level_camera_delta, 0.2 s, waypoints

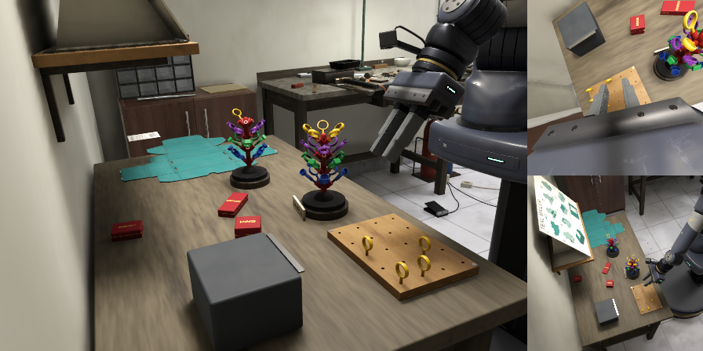R 171 191 568, -55 81 -20, -22 9 97, 27. Base. Camera 1151, -2 36 93, 100 6 0

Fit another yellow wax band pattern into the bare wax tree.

R521528473501492508500 B500500500
